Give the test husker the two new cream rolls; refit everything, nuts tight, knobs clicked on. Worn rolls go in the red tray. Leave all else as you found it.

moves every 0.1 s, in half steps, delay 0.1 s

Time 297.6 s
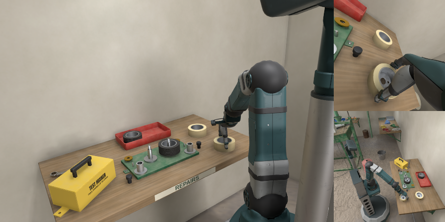C520 R562636513500600500500500600086t515497625i521600626m504598626e566538409

R466446491500490500500
R441440484500484500500
R418442482500480500500
R406448477500476500500
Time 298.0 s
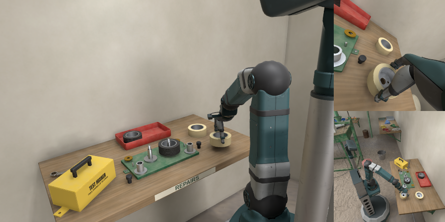C520 R556627512500600500493500600086t515498625i521599626m504598626e566538403

R399456476500476500500
R395462475500476502500
R393466473498474502500
R391470474498474500500
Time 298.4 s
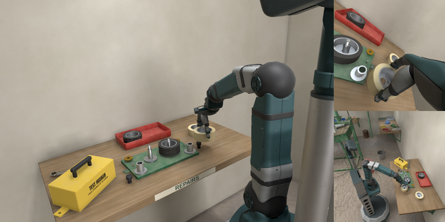C520 R536617507500600500476500597086t515498625i521599626m504598626e566538398

R389474474500472500500
R389476472500474502500
R388478470500474502500
R389482472500474502500
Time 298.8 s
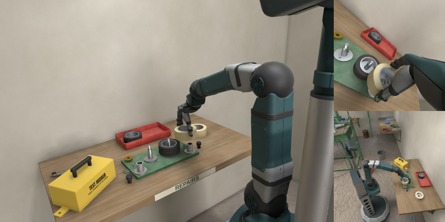C520 R514612501501600500457501590086t515498625i521599626m504598626e566538399

R389486472500476502500
R388490470498476502500
R393494471498478500500
R409502475500482502500
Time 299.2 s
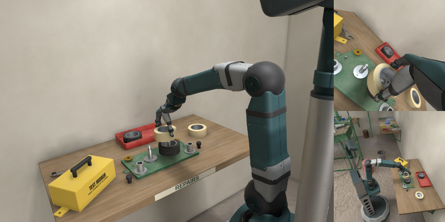C520 R491609495501600500441501581086t515498625i521599626m504598626e562538404

R428512480500486502500t501524501m501490500
R456520486500492502500
R479524493500496502500
R493516495
